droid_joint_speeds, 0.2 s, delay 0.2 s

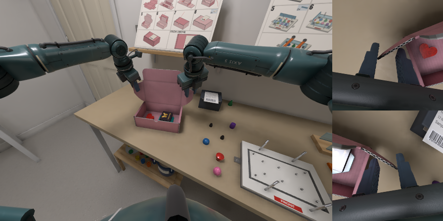R joints 107 19 -95 81 -98 86 -145, 578 -75 160, 40 -8 -91, 41 -88 26, 29. L joints 110 35 -103 78 93 -73 -2, 619 198 159, 40 -5 -92, -66 -71 -24, 29. Torso joints 252. Base. Camera 115 6 413, 79 6 -62, 7 -100 0

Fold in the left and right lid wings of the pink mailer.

[-0.01, -0.13, 0.04, 0.09, -0.02, 0.05, 0.94, 0.90, 0.06, 0.07, 0.00, 0.36, -0.04, -0.04, 1.16, 0.89, 0.008, 0.000, 0.000, 0.00]
